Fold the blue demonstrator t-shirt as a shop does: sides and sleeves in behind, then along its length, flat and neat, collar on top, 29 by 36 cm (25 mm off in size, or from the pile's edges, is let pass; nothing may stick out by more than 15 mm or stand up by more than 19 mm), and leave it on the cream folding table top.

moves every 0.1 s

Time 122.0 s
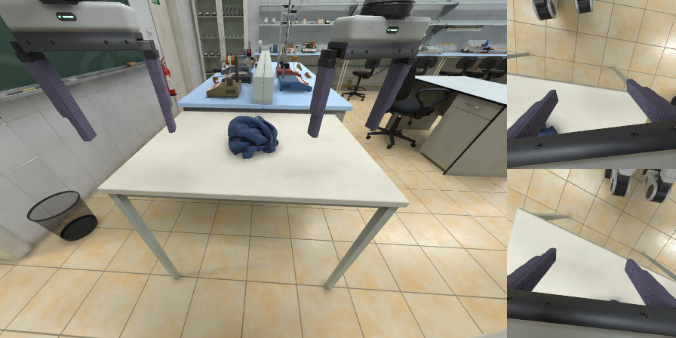C538 R552538333500600500403500475128e606488284 L449536324500600500403500475128e420482256 E486538

hold
R500498500 L500498500
R500494500e500494500 L500494500e500494500
R500489500e500488500 L500489500e500488500
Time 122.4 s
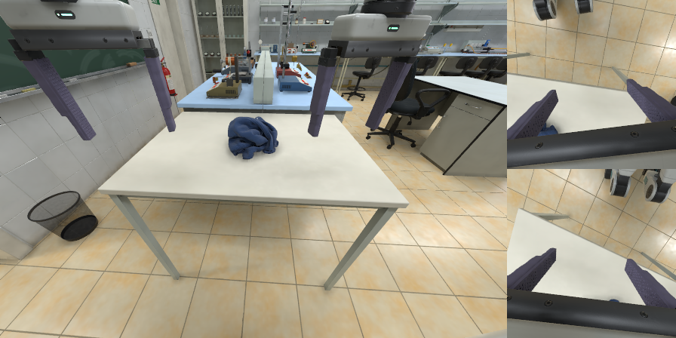C539 R552538333500600500403500475128e606489284 L449535324500600500403500475128e420483256 E486538

R500484500e500483500 L500483500e500483500
R500479500e500480500 L500479500e500480500
R500474500e499478500 L500475500e501478500
R500475500e499478500 L500475500e501479500
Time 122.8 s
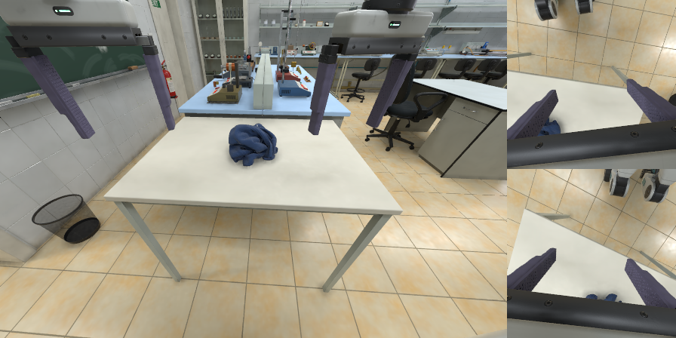C538 R552537333500600500403500475128e606488284 L449534324500600500403500475128e421482256 E486538

R500479500e500479500 L500478500e501479500
R500480500e500480500 L500480500e500479500
R500480500e500480500 L500480500e500480500
R500481500e500480500 L500481500e499480500
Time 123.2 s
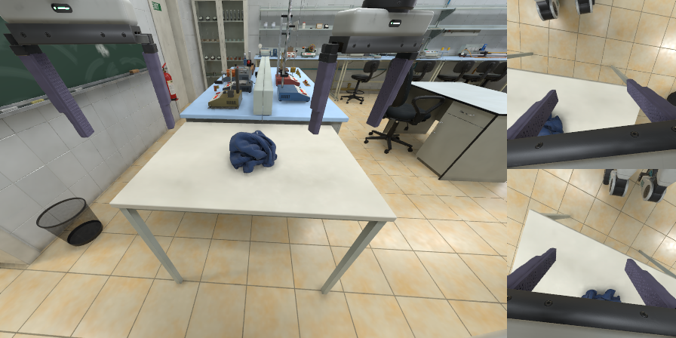C538 R552536333500600500403500475128e605489284 L449534324500600500403500475128e421483256 E486538

R500480500e500480500 L500481500e499480500
R500479500e500480500 L500480500e500480500
R500479500e500480500 L500479500e501480500
R500481500e500480500 L500480500e500480500
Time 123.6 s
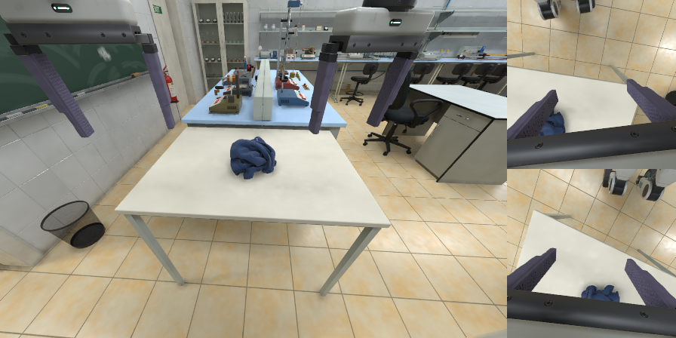C538 R552536333500600500403500475128e605489284 L449534324500600500403500475128e421483256 E486538

R500482500e500480500 L500481500e499480500
R500480500e500480500 L500480500e500480500
R500479500e500480500 L500479500e500480500
R500480500e500480500 L500480500e500480500
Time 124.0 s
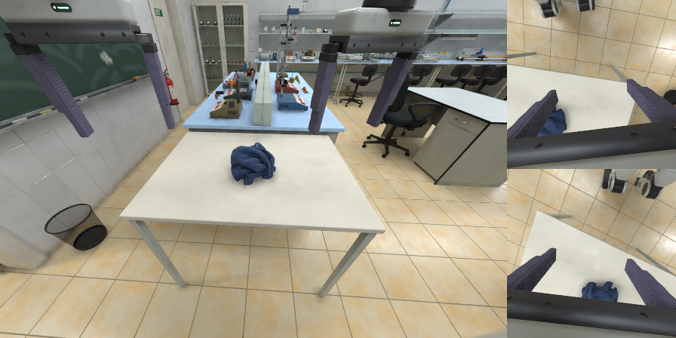C538 R552536333500600500403500475128e605488284 L449534324500600500403500475128e421482256 E486538

R500481500e500480500 L500482500e500480500
R500481500e500480500 L500482500e500480500
R500484500e501481500 L500483500e499480500
R500488500e502484500 L500488500e498483500
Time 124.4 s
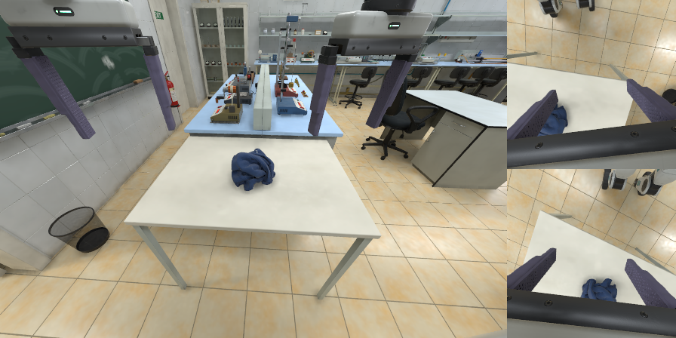C538 R552537333500600500403500475128e606488284 L449534324500600500403500475128e421482256 E486538

Re501491500 L500494500e498491500
hold
hold
R500498500
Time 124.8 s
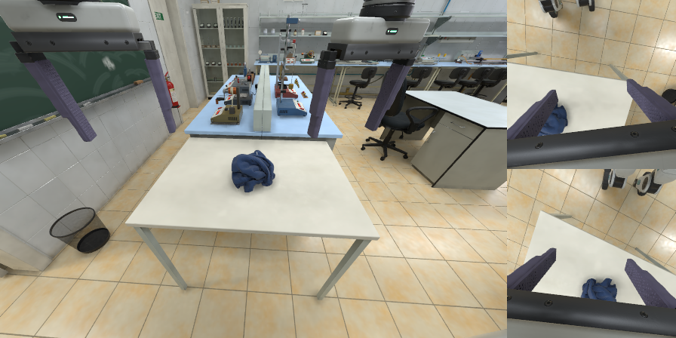C538 R552538333500600500403500475128e606488284 L449536324500600500403500475128e420482256 E486538

hold
hold
B505500502
B517500508
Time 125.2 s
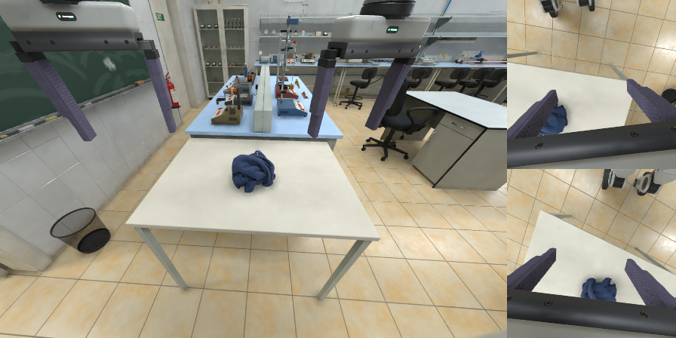C538 R552538333500600500403500475128e606488283 L449535324500600500403500475128e420482256 E486538

B533500516
B545501522
B552501525
B551501525
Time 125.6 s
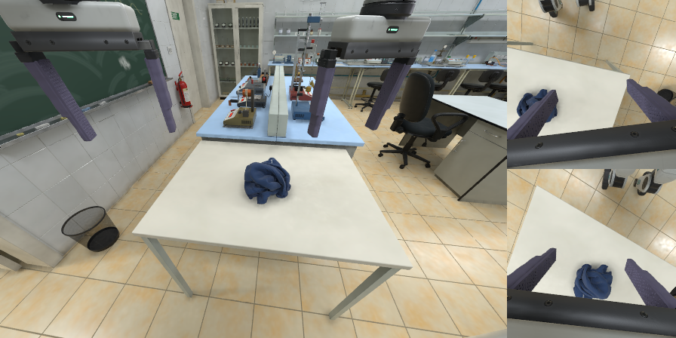C539 R552538333500600500403500475128e607488279 L449536324500600500403500475128e421482253 E486538

B544501521
L500499498 B531501515
L501499498 B515500508
B506500497
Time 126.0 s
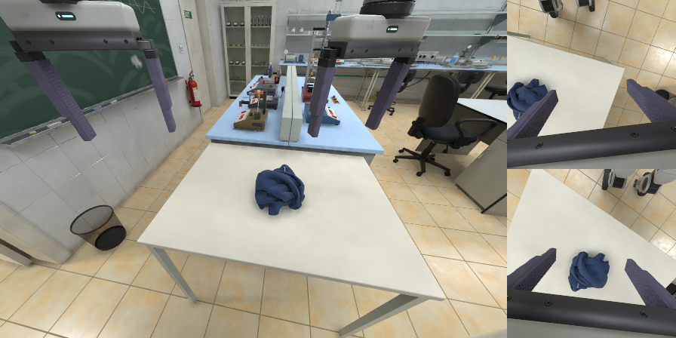C539 R552538333500600500403500475128e606488283 L449536324500600500403500475128e421482255 E486538

B508500481
R501500500 B518500465
R501502503 B527499451
L500502504 B534498441
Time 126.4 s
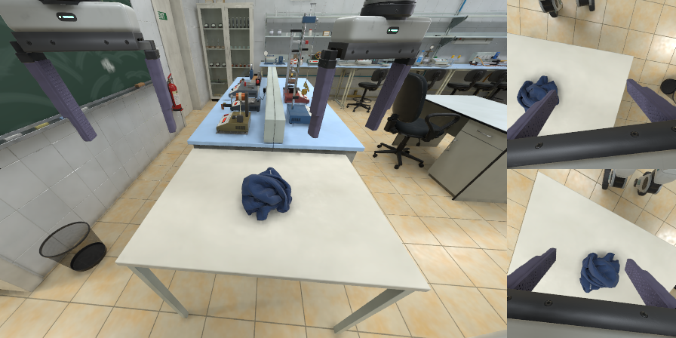C538 R552538333500600500403500475128e606488284 L449536324500600500403500475128e420482256 E486538

L502500501 B537498434
B538498432
R501500500 B537498434
B534498441
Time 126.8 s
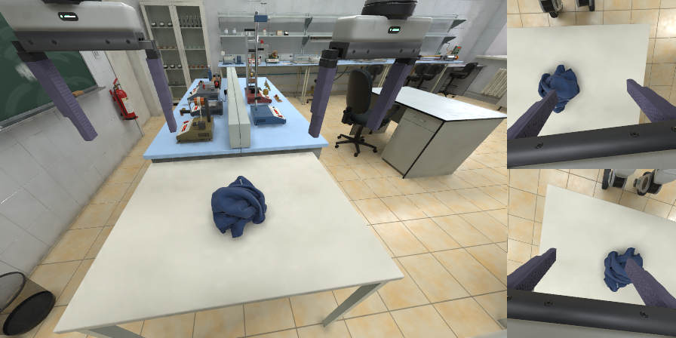C539 R552538333500600500403500475128e605488284 L449536324500600500403500475128e420482252 E486538

B528498451
B520499464
R499499498 L499499498 B510500480
hold
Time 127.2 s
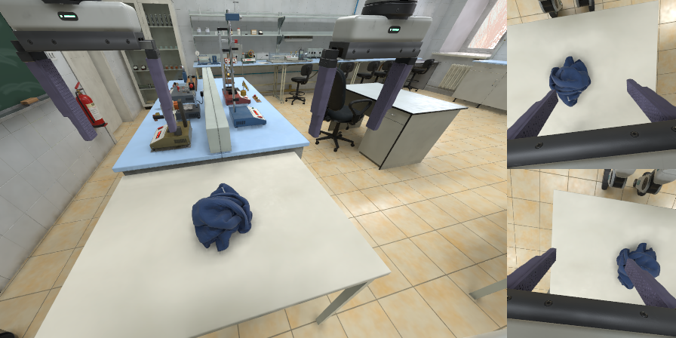C539 R552538333500600500403500475128e606488283 L449536324500600500403500475128e420482256 E486538

R498498499 L498499497
R499499500
L500500501
hold
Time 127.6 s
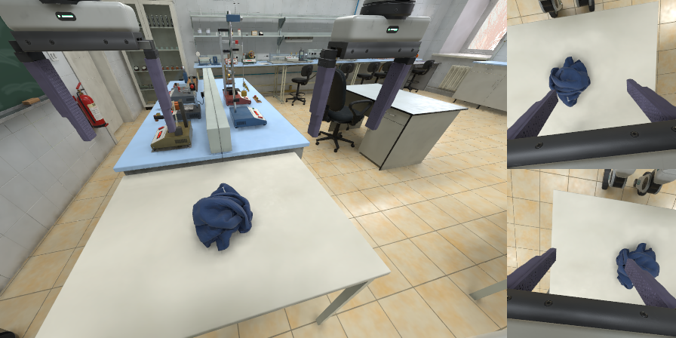C538 R552538333500600500403500475128e606488284 L449535324500600500403500475128e420482256 E486538

hold
hold
E506506
E525525
E547546
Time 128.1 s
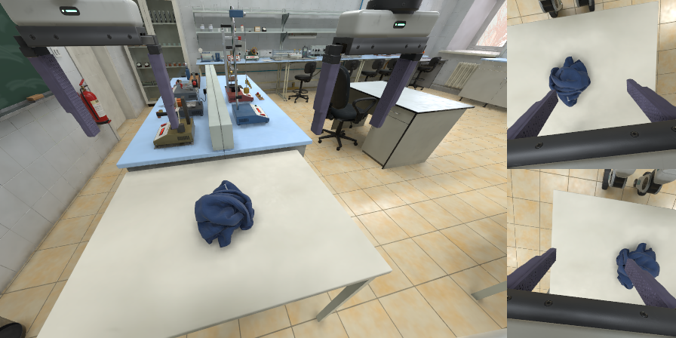C540 R555538332500600500402500478128e607487281 L452535326500600500402500478128e421482259 E488540

E557556
E545544
hold
hold
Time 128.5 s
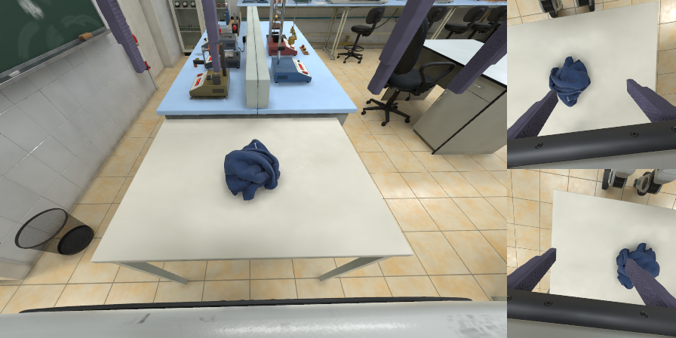C552 R574534323500600500400500498128e615484262 L472531337500600500400500498128e428478278 E499551

hold
hold
hold
hold
R492506501e500504506 L494501498500495497497
